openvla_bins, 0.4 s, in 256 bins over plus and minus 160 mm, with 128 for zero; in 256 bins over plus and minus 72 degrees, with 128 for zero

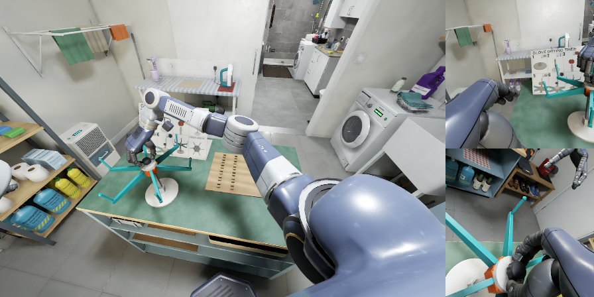R -298 45 580, -4 71 70, -72 47 -51, 29, tips 15 24 124, 24 68 125, 6 68 125, -10 40 66, -21 39 60. L -544 153 364, 43 29 85, 27 86 -43, 96, tips 15 12 123, 21 -106 124, 4 -106 125, -13 -107 122, -28 -104 102. Base. Camera 1531, 0 -72 -69

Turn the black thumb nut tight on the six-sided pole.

127 129 128 128 155 153 57 129 133 127 127 127 127 128 127 128 128 128 127 128 128 128 128 128 128 128 128 128 255 128 128 128 128 128 128 128 128 128 128 128 128 128 128 128 128 128 128
